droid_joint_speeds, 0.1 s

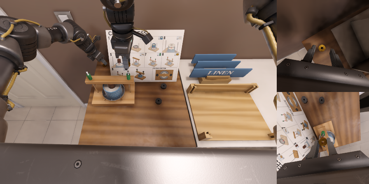R joints 118 -10 -110 84 -67 30 -79, 487 59 271, 0 -1 -100, -100 9 0, 27. L joints 88 22 -122 54 -40 17 93, 718 260 50, 26 -22 -94, -64 -77 0, 48. Torso joints 821. Base. Camera 118 2 641, 52 1 -85, 2 -100 0

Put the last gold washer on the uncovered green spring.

[-0.14, 0.00, -0.04, 0.08, 0.06, -0.17, 0.07, 0.83, -0.14, -0.06, 0.00, -0.17, 0.08, 0.02, -0.06, 0.56, 0.000, 0.000, 0.000, 0.00]
